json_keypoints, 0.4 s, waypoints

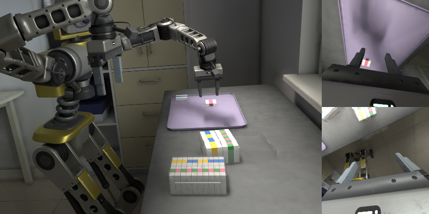R 316 -342 308, 0 0 -100, 0 -100 0, 110. L 514 187 116, -3 23 -97, -98 -21 -2, 58. Base. Camera 664 -1103 518, -26 91 -33, 97 24 -8
{"right": {"points": [316.4, -342.2, 428.5, 316.4, -277.5, 308.3, 316.3, -407.5, 308.6]}, "left": {"points": [517.2, 159.4, 232.9, 476.0, 178.2, 115.1, 552.4, 194.8, 117.0]}, "base": [0.0, 0.0, 0.000]}

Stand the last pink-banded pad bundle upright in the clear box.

{"right": {"points": [316.5, -342.3, 428.5, 316.5, -277.5, 308.4, 316.4, -407.5, 308.6]}, "left": {"points": [517.9, 237.9, 166.1, 466.5, 309.1, 75.4, 543.6, 322.4, 76.0]}}
